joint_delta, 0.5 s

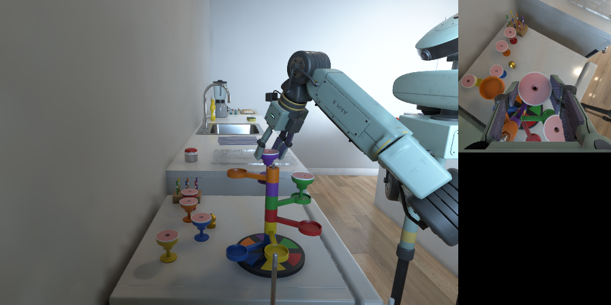R joints -69 99 46 113 59 95 2, 617 -12 1106, 25 -43 -87, -86 -50 0, 55. Torso joints 602. Base. Camera 732 730 1292, -1 -97 -25, -100 1 0

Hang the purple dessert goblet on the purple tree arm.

R495490501509505494501494 B500500500
